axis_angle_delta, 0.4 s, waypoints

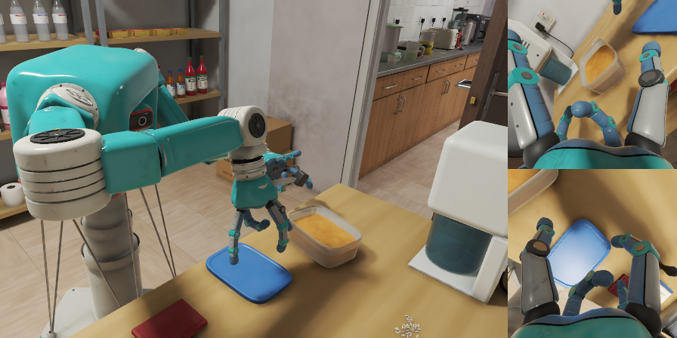R 441 -407 90, 21 -21 -95, -71 -70 0, 126, tips 0 -73 123, 43 0 123, 0 71 123, 17 0 79. L 523 -179 75, 51 -83 -23, -86 -52 -1, 122, tips 0 84 118, 99 0 106, 0 -51 123, 17 0 79. Camera 395 -970 504, 4 90 -43, 100 -2 4

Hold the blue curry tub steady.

right position: -0.1 -0.1 -0.4; rotation: 0.38 0.92 -0.06 0.1; thumb: 0.0 0.0 0.0; index: 0.0 0.0 0.0; middle: 0.0 0.1 0.0; ring: 0.0 0.0 0.1
left position: 0.3 -0.4 -0.3; rotation: 0.11 -0.84 0.52 0.6; gripper: 12.1; index: 0.0 0.0 0.0; middle: 0.0 0.0 0.0; ring: 0.0 0.0 0.0
